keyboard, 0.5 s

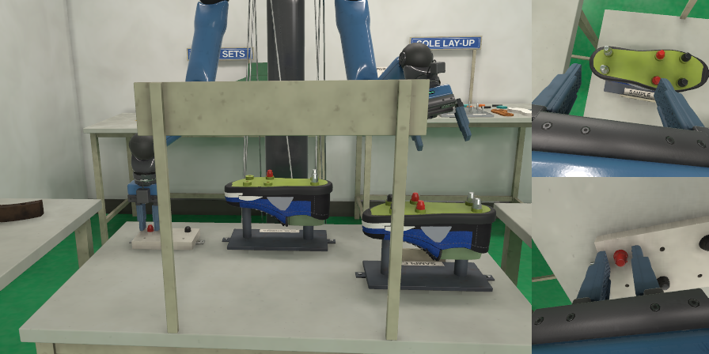R -325 485 1323, -1 100 0, 100 1 -9, 30. L 391 219 1126, 14 77 -63, -98 21 5, 94. Base. Camera 1304, 0 26 97, 100 2 0

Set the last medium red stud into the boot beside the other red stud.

R> r1 w1 x21
